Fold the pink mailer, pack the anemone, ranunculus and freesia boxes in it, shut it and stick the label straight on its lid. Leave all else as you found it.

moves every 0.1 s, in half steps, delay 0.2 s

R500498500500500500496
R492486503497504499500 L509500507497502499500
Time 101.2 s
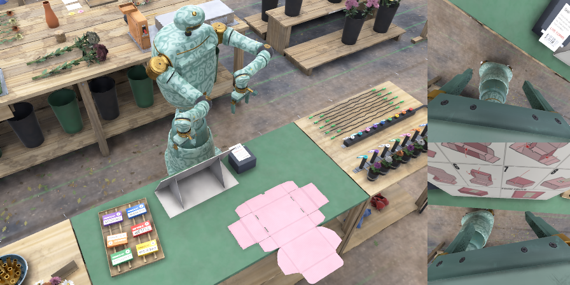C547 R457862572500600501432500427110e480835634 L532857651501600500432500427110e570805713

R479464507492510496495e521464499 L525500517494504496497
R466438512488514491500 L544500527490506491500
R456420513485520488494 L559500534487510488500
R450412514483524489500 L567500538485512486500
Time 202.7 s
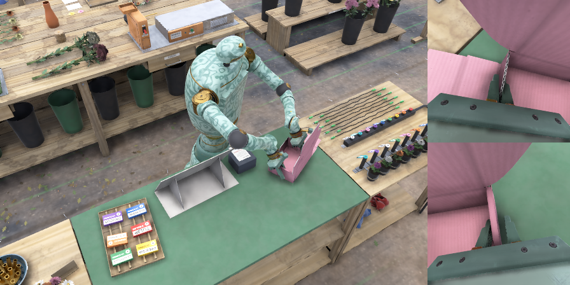C547 R592903561546580461445491417032e523814546 L629907606546583470445500417002e601862695

R499516496
hold
hold
R501514496497500499497
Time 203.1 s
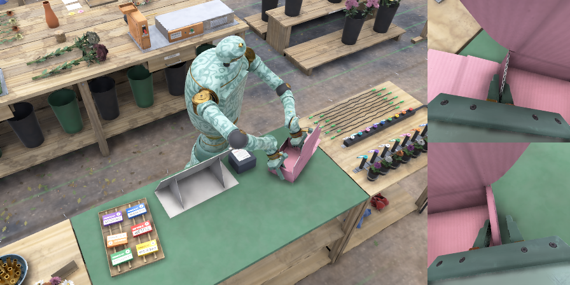C547 R591904561545580461445491417032e523814546 L629907606546583470445500417002e601862695

hold
hold
R500514494497500499497
hold
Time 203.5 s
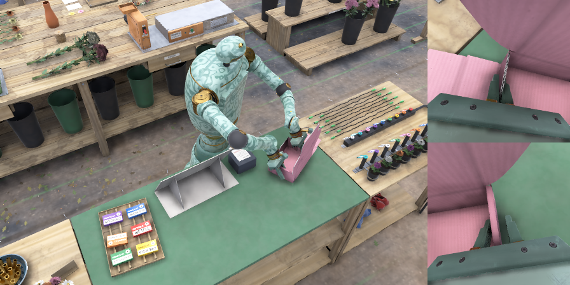C547 R591904562545581462445491417030e523815546 L629907606546583470445500417002e601862695

R497514492496502499497
hold
R497514492496502499497
hold
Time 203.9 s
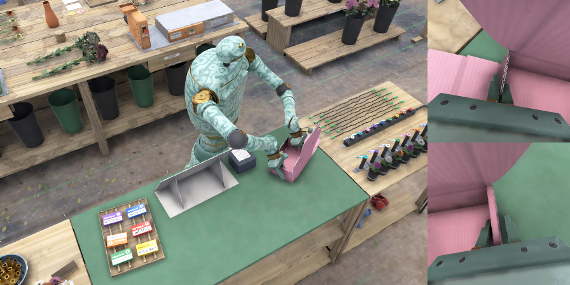C547 R592904562546581463446492416026e523815546 L629907606546583470445500417002e601862695

R497514492496502499497
hold
R497512492496502499497
hold
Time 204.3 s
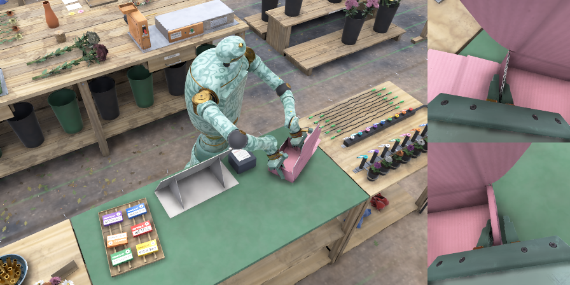C547 R592904562545581463446492416022e523815546 L629907607546583469445500417002e601862695

R499512492495502498497
hold
R497512492496502499497
hold
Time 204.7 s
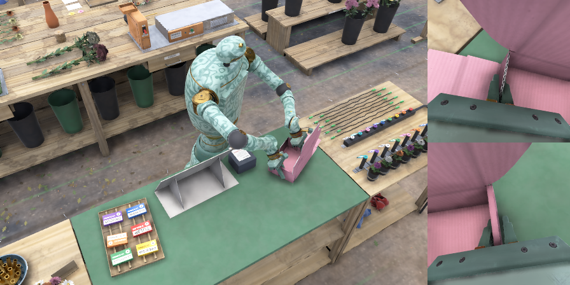C547 R592904562546581463446492416018e523815546 L629907606546583469445500417002e601862695

hold
hold
R497512491
hold
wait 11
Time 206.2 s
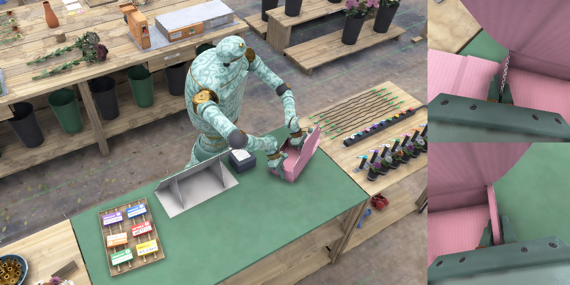C547 R592904562546581463446492416017e523815546 L629907606546583469445500417002e601862695

hold
hold
hold
hold
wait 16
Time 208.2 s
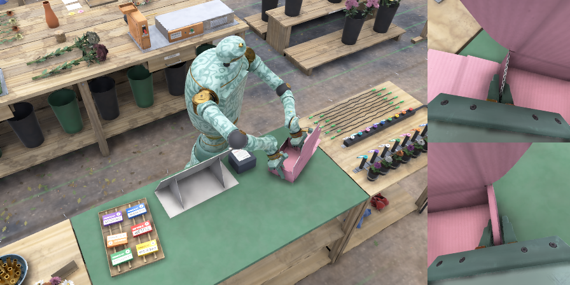C547 R592904562546581463446492416017e523815546 L629907606546583469445500417002e601862695

hold
hold
hold
hold
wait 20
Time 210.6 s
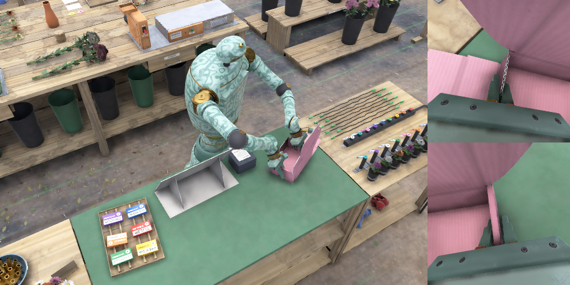C547 R592904562546581463446492416017e523815546 L629907606546583469445500417002e601862695

hold
R499516492
R501520491
R501522491495502498497
hold
R499520490494504500500
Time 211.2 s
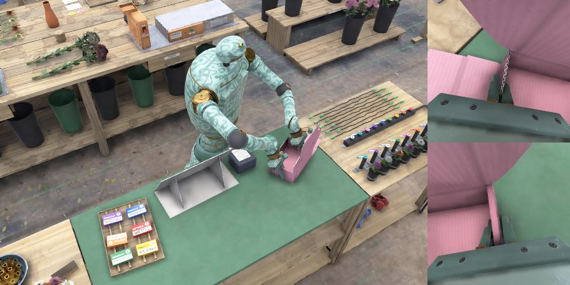C547 R592904562546581463446493416016e523815546 L629907606546583469445500417002e601862695

R499520490494504500497
hold
hold
hold
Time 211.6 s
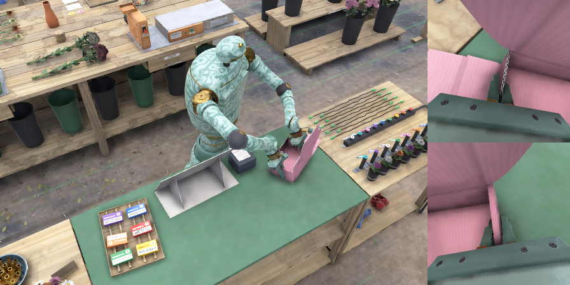C547 R592904562546581464446493416014e523815546 L629907606546583469445500417002e601862695

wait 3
R499522490
R501522491494504500509
R501524491
R502526493
hold
hold
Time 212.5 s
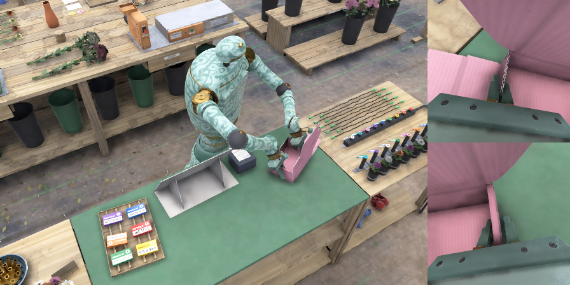C547 R592905562545581463446492416023e523815547 L629907606546583469445500417002e601862695

hold
hold
hold
R504526494
R504528492
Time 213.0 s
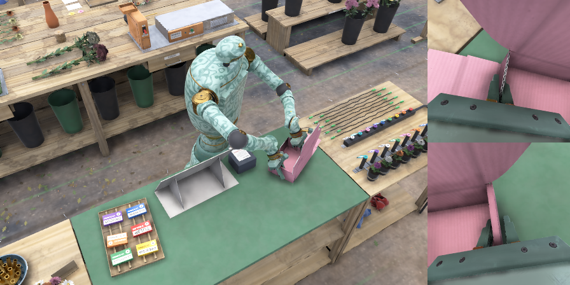C547 R592905562544582463446492416023e523815547 L629907606546583470445500417002e601862695

hold
hold
R503504497500500500500 L503504497
hold
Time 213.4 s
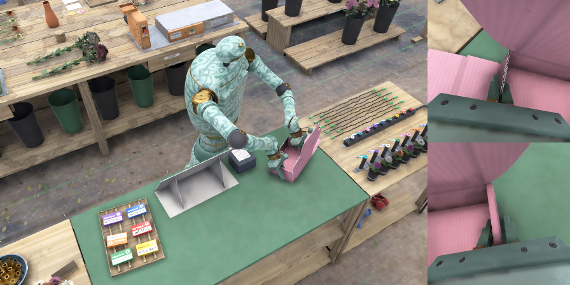C547 R592905562544582463446492416023e523815547 L629907606546583470445500417002e601862695

L504504499500500500500
hold
hold
R501510502504502499495
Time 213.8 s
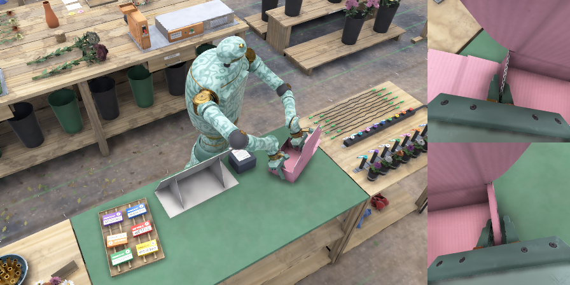C547 R592905562543583464446492416023e523815546 L629907606546583470445500417002e601862695

R498514505510504499500 L500504500
R498516505512504498500
R498516505510504499482
hold
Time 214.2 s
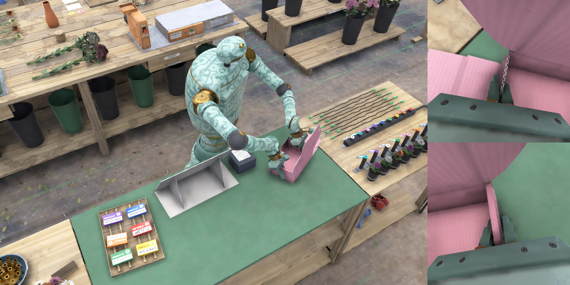C547 R592905563543585469444497417018e522815545 L629907606546583470445500417002e601862695

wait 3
R496516501496500501500
R496520501493500505500
hold
hold
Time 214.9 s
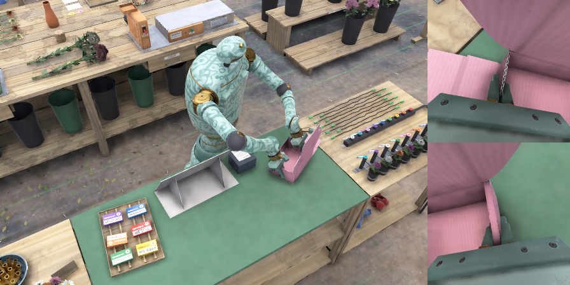C547 R592906563543585470443499418009e521816545 L629907606546583470445500417002e601861695

L500504500500500500522
hold
hold
hold
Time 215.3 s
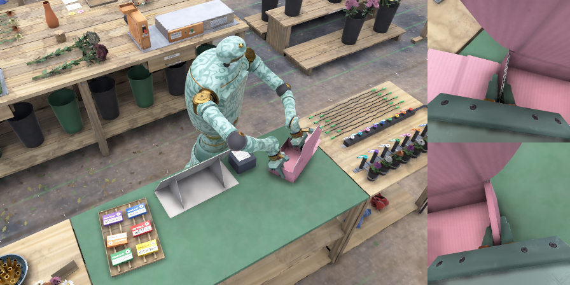C547 R592906563542585469443498418009e521816545 L629907606546584470445500417024e601862695

L499500503
L487480511501502502500
R498520501496500501500 L471456521501502504500
R500500500500500500500 L507508495499498498500
L522532484499498498500
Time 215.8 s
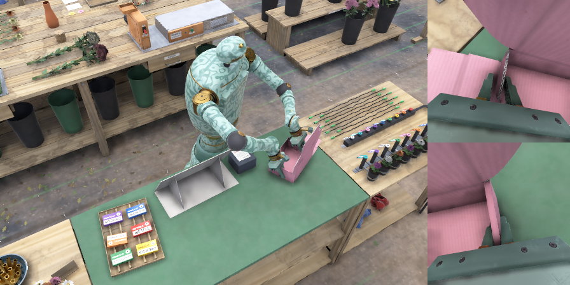C547 R592906563542585470443499418009e521816545 L626902608544584470444500417024e602861697

hold
hold
hold
R500500500500500500500 L485476512501502502485
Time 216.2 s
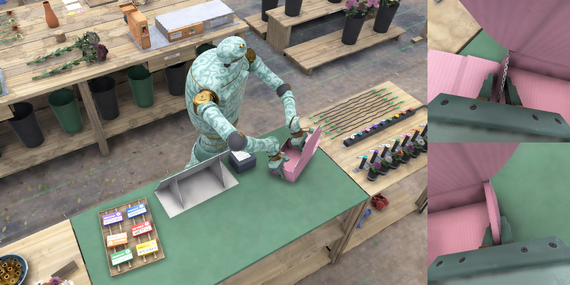C547 R592906563542586470443499418009e521816545 L629906606545584470445500417024e601862695

L470452523503502503500
R500500500501500497500 L461428533504502505508e517484519
R500500500503500497500 L463418539505502509512e524474519
L496418548510502518500
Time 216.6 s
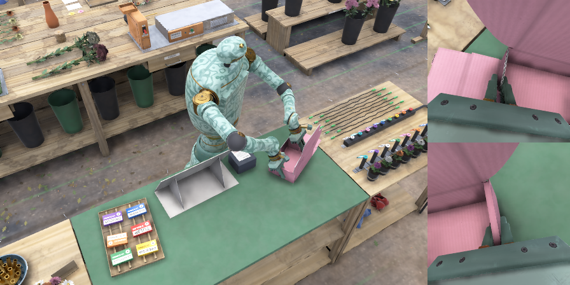C547 R592906563543586471444500417009e521816545 L624898610543585471444500417023e603861698

R500500500503500497500 L533430558513500525479
R500500500505500496500 L558456568511498526500
R498502501505500496500 L568482578509498525500
R498502501503500497500 L570498583506498523500
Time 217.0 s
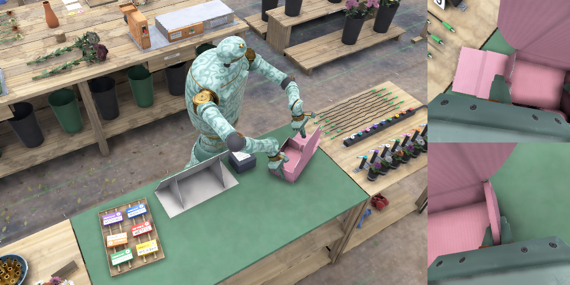C547 R592906563544586473443503418009e519816544 L628884622530593477444498417000e610852705

R498502501503500497500 L571506585504498522500
R498502501503500497500 L562526578494494519500
L553548570485492518500
R500502500504500499500 L542572559481490517500
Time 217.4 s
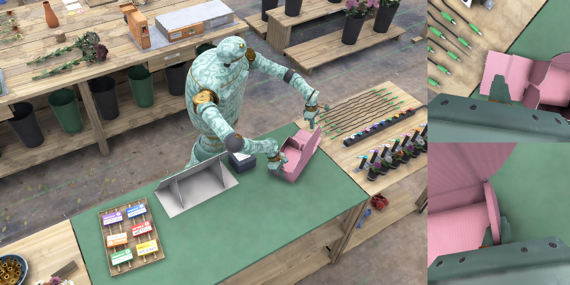C547 R592906563546585475443506418009e517817543 L642886639515596478446490416000e612850718

L531580544478488516500
R500502500503500497500 L515576524481490513500
L502558506488494508500
L497534499493496505500
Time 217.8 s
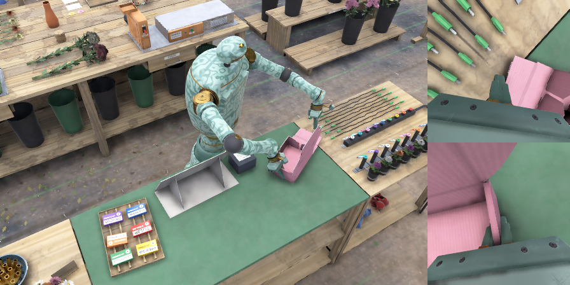C547 R592905563547585476444508418009e516817543 L649901649505594465455471416000e607858728

L497512499
hold
hold
hold
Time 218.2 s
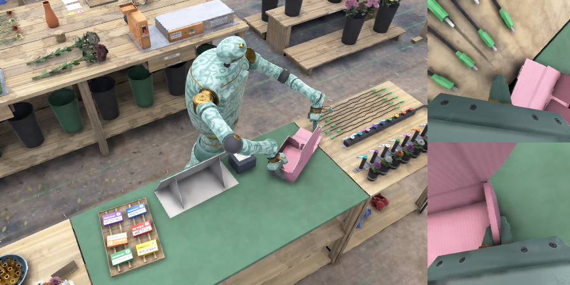C547 R592905563547585477444508418009e516817542 L649906649504593462457468416000e605860729

hold
L499498498
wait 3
L485498482493498505500
L472498463487494511500
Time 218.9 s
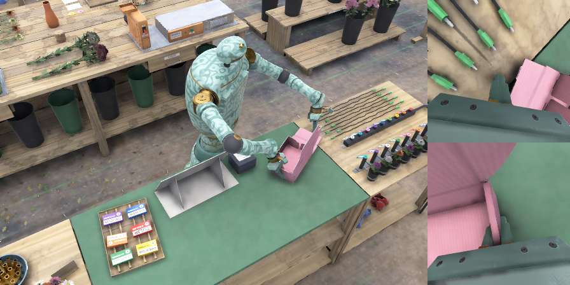C547 R592905563547585477444508418009e516817542 L649906648504593463457468416000e605860728

L467490454485496512500
L469482454486498507500e492514484
L462486446486506503500e489518476
L453502434489514498500
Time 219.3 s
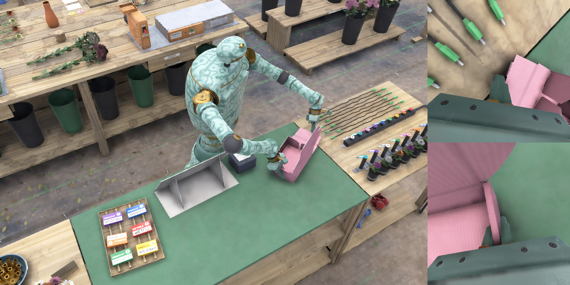C547 R591906562546585476443507418009e516817542 L644905642500590456461459417000e604862726

R505502507 L460508440494516494500
L457516445498516494500
R508502510502498499500 L468528463502512495500
R510504509496498501500 L476532475
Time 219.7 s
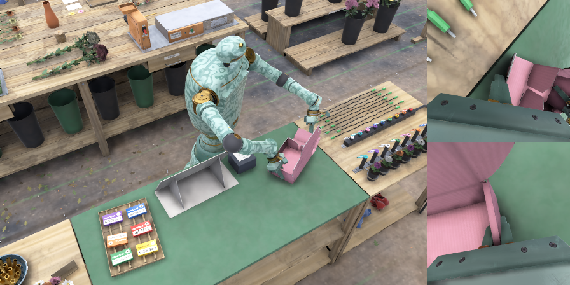C547 R591906562545585475443506418010e517817543 L638900632499586449453454424000e603863722

R510504511493498505500 L481532481
R506504506489500506500 L496506489
R504506505491500505500 L497496497
R503506503491500505500 L497494497
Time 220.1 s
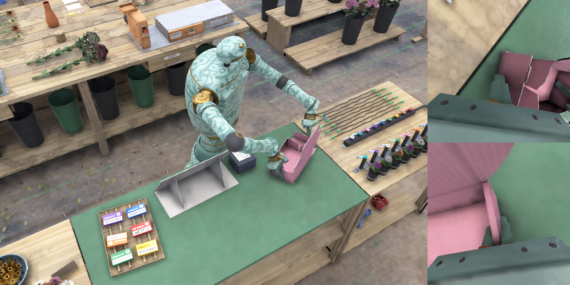C547 R591906562543586471443501418010e520816545 L635903628498587451450456425000e603865719

hold
hold
R503506501493502505500
hold
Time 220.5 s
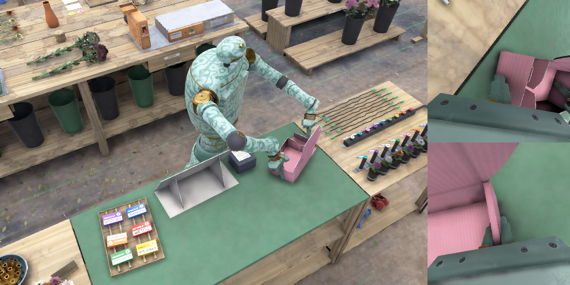C547 R592906563542586470444499417009e521816545 L635902628498587450450456425000e603865719

hold
L500502500499500503500
L501504504498500505500
L505506507497500510500
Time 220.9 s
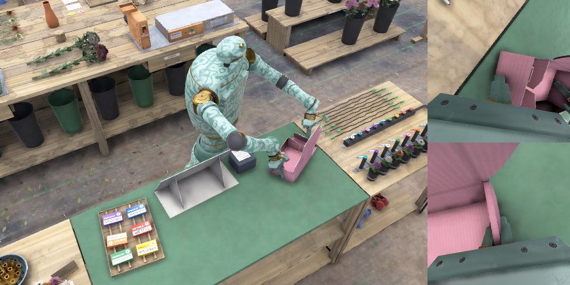C547 R592906563542586470444498417010e521816545 L635902628498587450450456425000e603865719

L508508510496500518500
L508510512493500524500
L508512510493502524500
L505514509495504523500
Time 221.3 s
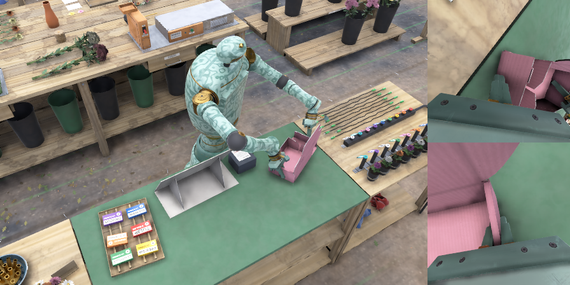C547 R592906563542586470444498417010e521816545 L636903630490585448454450427000e603864719

L504512505498502518500
L501508504498502511500
R499506498497502499500
R499506498501502497500
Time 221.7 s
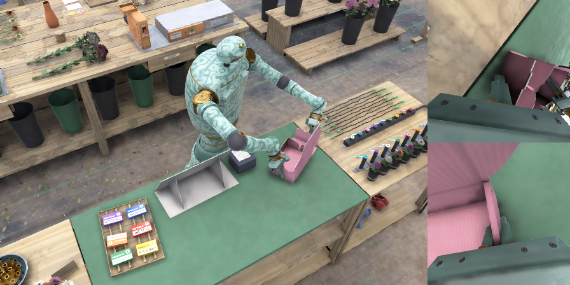C547 R592906563542586470444498417010e522816545 L637906631477581446461442429000e603864717

R499506498506502494500
R499506496511500490500 L499500498
R499506496511500490500
R499506498509500490500 L499500496
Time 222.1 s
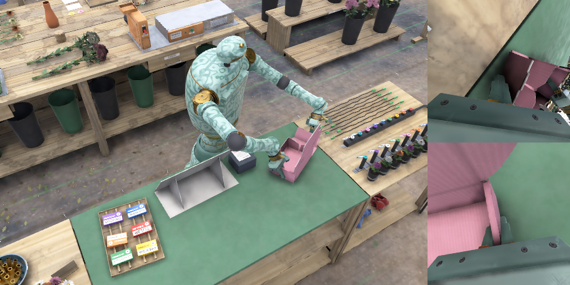C547 R592906563543586473443503418009e519817544 L637906632476580446461441429000e603864717

L495498493499502498500
L492496488499506496500
L490496484498508494500
L490496484498506494500
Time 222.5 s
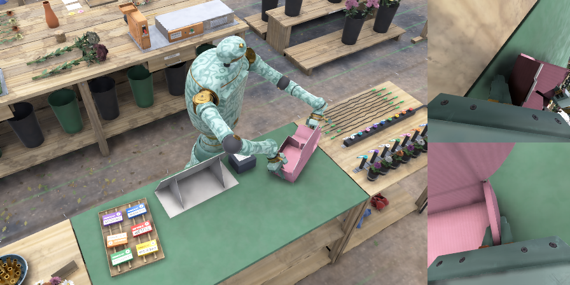C547 R592906563547586478444510418009e516818542 L636906630476580445460441430000e603864716

L492498490499504496500
R499506498499500498500
hold
hold
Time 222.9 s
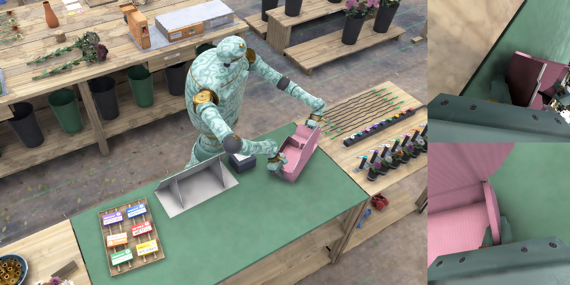C547 R592906563547586478444509418009e516817542 L635905628476581446455441433000e603864715

R502506499
hold
hold
R502506499494500500500 L499500498
R502506499489500504500 L499498498
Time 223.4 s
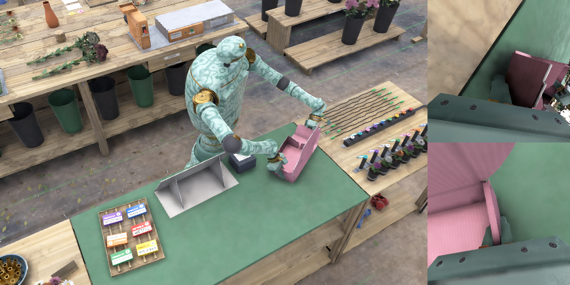C547 R592906563547586478444509418009e516817542 L635905628476580446455441433000e603864715

R502508499486500507500 L499496498
R502508499482500509500 L499496498500502500500
R502508499484502508500 L499496498
R500508500487502507500 L499496498
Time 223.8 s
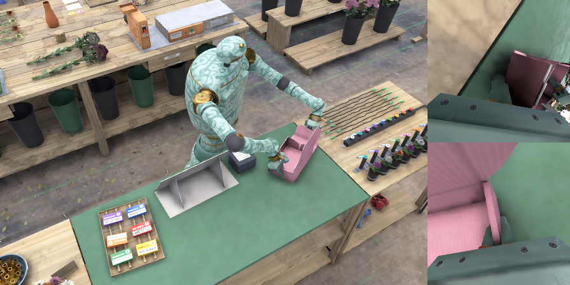C547 R592906563542586471444500417009e521816545 L634905628476581446455441433000e603864715

R499508498489502504500 L496490495
L495486493
L495484493499502498500
L495484493
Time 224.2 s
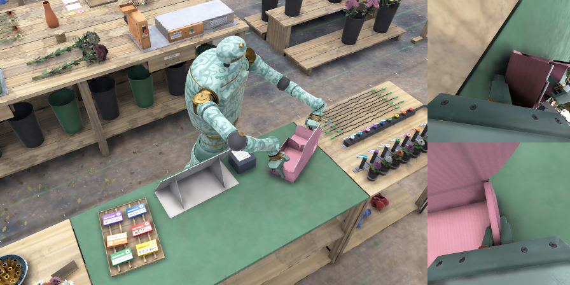C547 R592906563541586470444498417010e522816546 L634903627476581446455441433000e604863715

L496488495
hold
hold
hold
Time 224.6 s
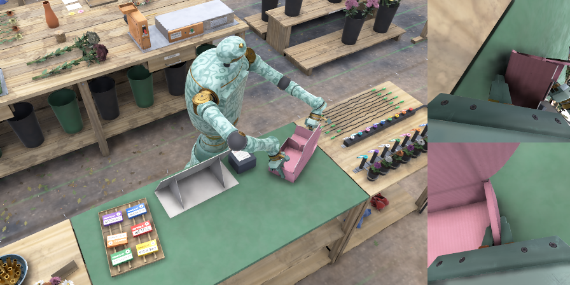C547 R592906563541586470444498417010e522816546 L633901626476581446454442433000e604863714

L492480490499496496500
L483464476497492491520
L477460466492488484500
L473464461487484481526
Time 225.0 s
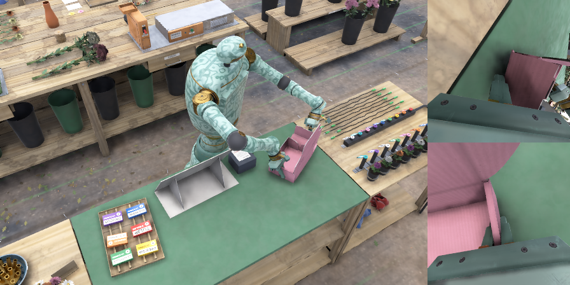C547 R592906563541586470444498417010e522816546 L632897624480581445454443433005e604863715

L472466463485486486500
L473466465483490493516
L475476466488490491500
L475488464498490484507
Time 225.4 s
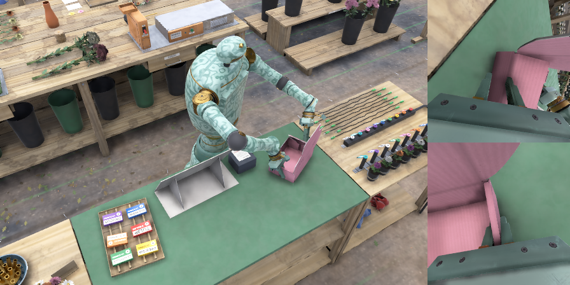C547 R592906563541586470444498417010e522816546 L626890616494576435454441434047e602865716

L477500466510492475500
L479508471518492472500
L486514479522494471500
L491514486525496470500
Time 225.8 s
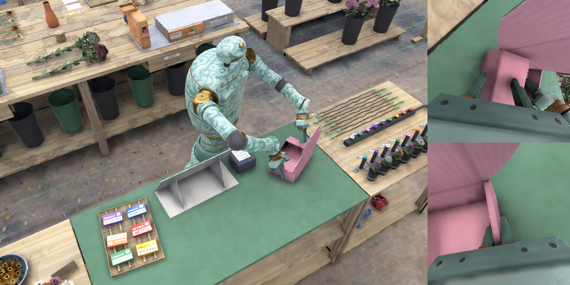C547 R592906563541586470444498417010e522816546 L621889609511579439450451428054e601866711

L495516491527496469500
L495516493526498472500
L496516495526498472500
L497518497526498472496
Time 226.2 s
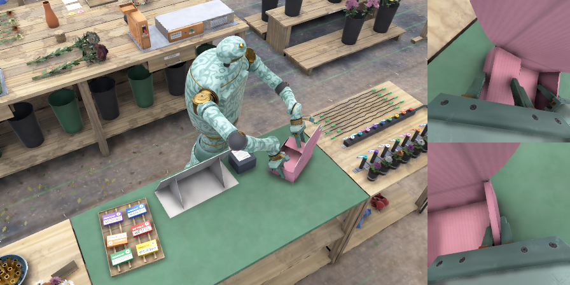C547 R592906563541586470444498417010e522816546 L620891607530584455445477420054e601865702

L503522497526500472500
L508528497524502472491
L517532505522502473500
R504506499491500503500 L518536509519502476493
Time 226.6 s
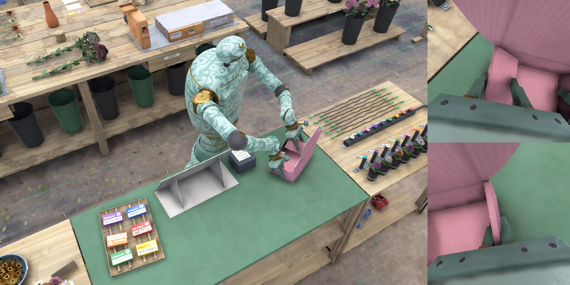C547 R592906563541586470443498418010e522816546 L621895607550582471444505418044e598864694

L520532514507502489500
L514526516495500504500
L512518517491498512500
L510512516491500512500
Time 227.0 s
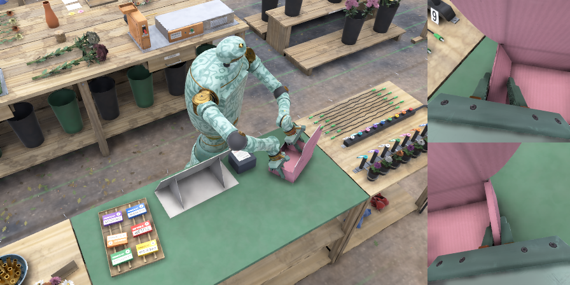C547 R592906563541586470444498417010e522816546 L624900609557578475444515419038e598865695

L508514510
R498506494 L505518509
L505520507503498501500
L504520505
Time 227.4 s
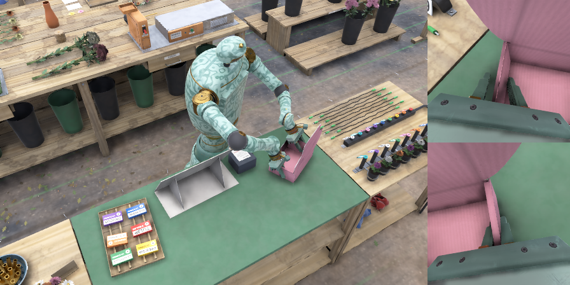C547 R592906564541586470444498417010e522816546 L625902610553580471443508418038e599866698

hold
hold
hold
L506504506500500500503
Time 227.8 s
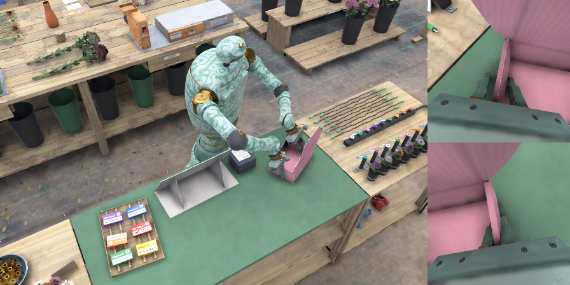C547 R592906564541586470444497417010e522816546 L625903611553580472443509418038e598866698

L507498508
L508500510
L508506510
L505514507
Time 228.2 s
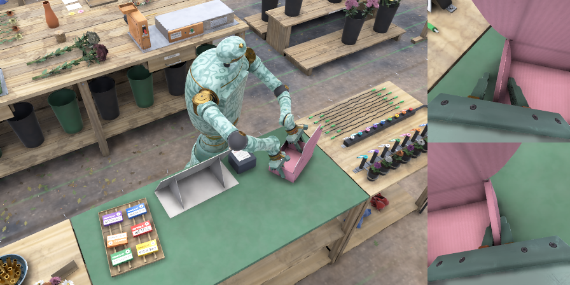C547 R592906564541586470444498417010e522815546 L625902611552581472443508418041e599866699

L503520503
hold
L503518503
hold
